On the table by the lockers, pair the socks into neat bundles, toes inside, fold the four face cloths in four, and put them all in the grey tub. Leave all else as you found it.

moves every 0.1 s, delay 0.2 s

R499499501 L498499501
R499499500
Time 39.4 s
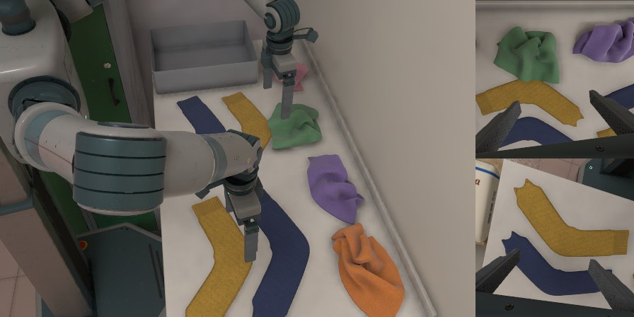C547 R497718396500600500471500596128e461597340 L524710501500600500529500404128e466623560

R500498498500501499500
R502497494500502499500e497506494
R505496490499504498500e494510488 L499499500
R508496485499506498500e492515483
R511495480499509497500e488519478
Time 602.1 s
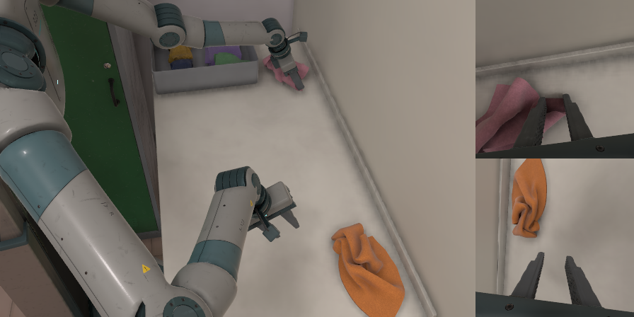C547 R524723402541588526414546480040e472640307 L552754577542589518519510402031e446671539

L498502497490502497500
L498502499491502497500
hold
hold
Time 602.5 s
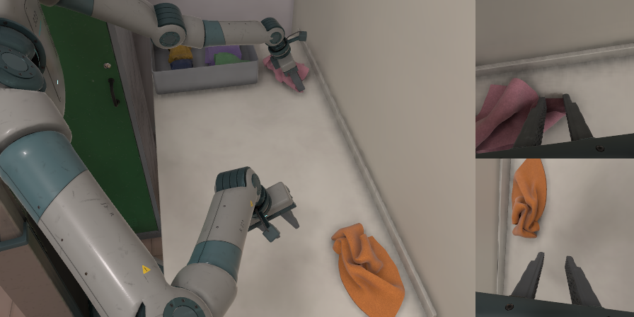C547 R524723402541588526414546480040e472640307 L553755576543589511518504402032e446671539

hold
hold
hold
hold
L498501500499500500496
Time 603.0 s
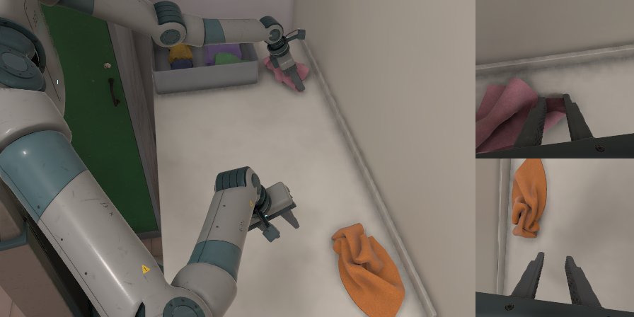C547 R524723402541588526414546480040e472640307 L553755576544589508517501402032e446670540

L498501501
L497501502500500500495
L497501503
L497502504500500500495
L496501505
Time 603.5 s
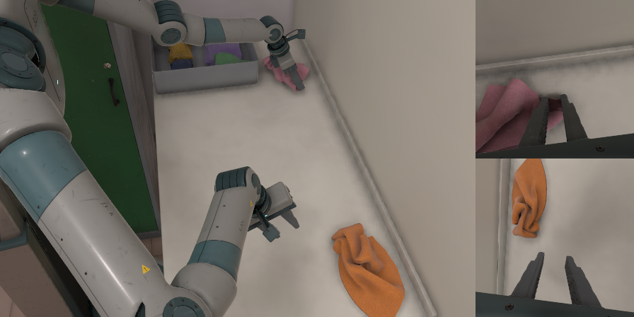C547 R524723402541588526414546480040e472640307 L553755576544589508517500402023e447669540

L496501504500500500495
L496502504
L496502504500500500493
L496502505500500500493
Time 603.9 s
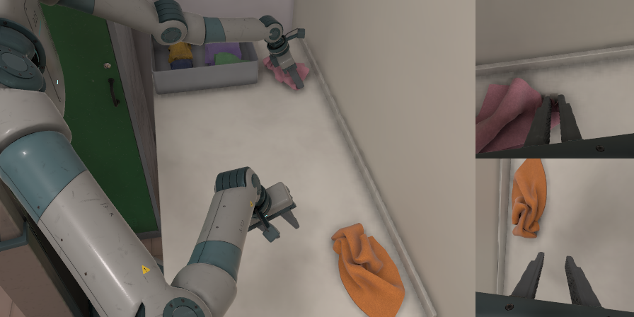C547 R524723402541588526414546480040e472640307 L553755577545589508517500402014e447669541

L496501505
L496502505
hold
hold
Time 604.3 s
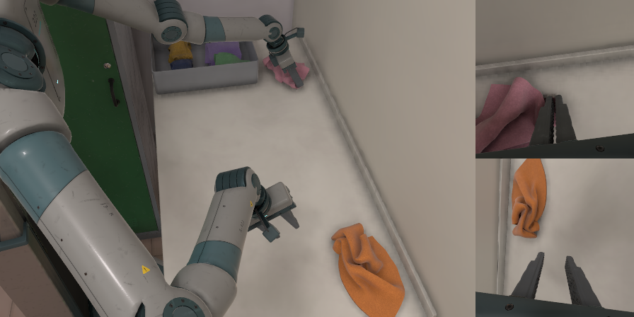C547 R524723402541588526414546480040e472640307 L553755578545589508517500402005e447668542

hold
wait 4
L497495496
L497489488500500501500
L500484474
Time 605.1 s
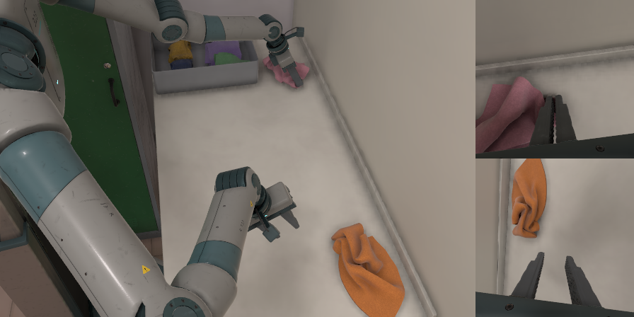C547 R524723402541588526414546480040e472640307 L553755579545589508517500402005e448668542

L504482461500501500495
L507485451
L508490447500502500500
L508494446500502500500
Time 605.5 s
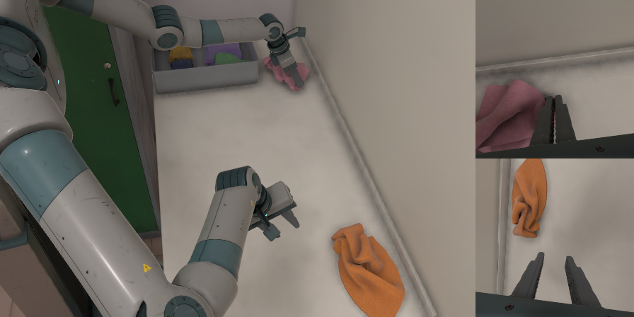C547 R524723403541588526414546480040e472640307 L553751572544589508517500401003e443674540

L507497446500503500500
L506499447499503501500
L505499447499503501500
L504498451499504501500
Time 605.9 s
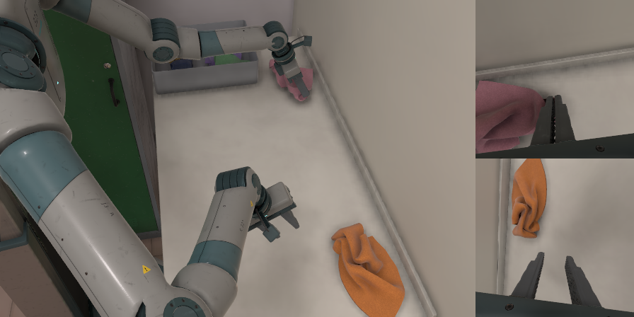C547 R524723402541588526414546480040e472640307 L555749554544589507515501401003e442679532

L503499455
L502499465500503500500
L501499474500503500500
L500499485
